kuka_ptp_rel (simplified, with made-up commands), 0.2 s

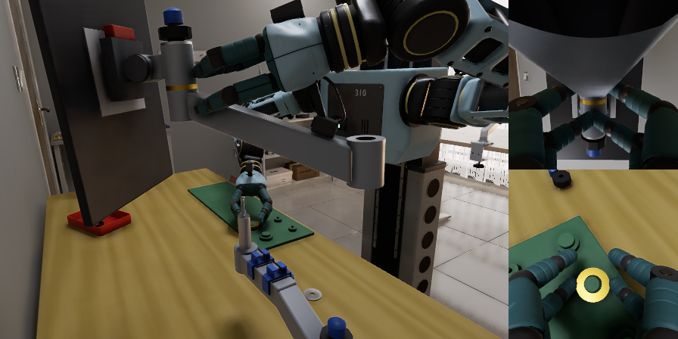R joints 60 61 -88 131 48 -36 111, 414 -46 817, 37 63 -68, 86 -51 0, 31, tips 19 -24 131, 19 23 131, -19 25 131, -19 -26 131. L joints 106 67 -89 78 -43 45 45, 649 302 1166, 70 -65 -28, 69 73 2, 25, tips 20 20 129, 19 -21 131, -19 -5 124, -19 5 124. Torso joints 616. Base. Camera 794 665 1180, -47 -84 -27, -87 49 -4

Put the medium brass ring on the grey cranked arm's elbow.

R: PTP_REL {A1 0.12, A2 0.02, A3 0.05, A4 0.08, A5 0.17, A6 -0.10, A7 -0.02}
R: GRIP(31.6)
R: SET_middle({middle_x 0.0, middle_y -1.1, middle_z 0.5})
L: GRIP(10.1)
